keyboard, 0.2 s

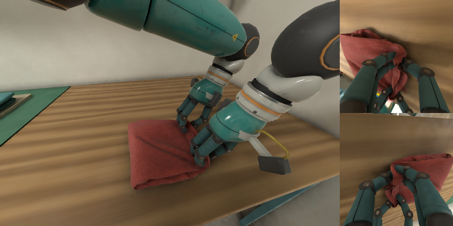R 75 232 152, -34 94 6, -91 -31 -27, 0, tips 0 -10 145, 12 4 146, -12 6 148. L 50 234 257, -41 91 -11, 87 42 23, 3, tips 0 13 146, 12 -7 147, -12 -7 147. Base. Head 7 36. Camera 255, 0 58 81, 100 0 0

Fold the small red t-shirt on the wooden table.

L> x3 thumb 0 -6 -4 index 0 5 -3 middle 0 5 -3
